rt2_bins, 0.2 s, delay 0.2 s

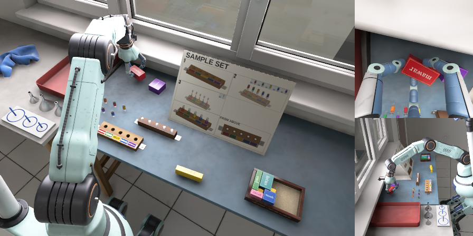R 616 232 63, 15 -3 -99, -31 -95 -2, 43, tips 0 -29 146, 27 15 146, -25 14 147. Base. Camera -130 -317 830, 57 24 -78, 41 -91 2

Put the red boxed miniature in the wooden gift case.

0 102 105 133 124 133 162 206 128 128 128 128 128 128 128 128 128 128 128 128
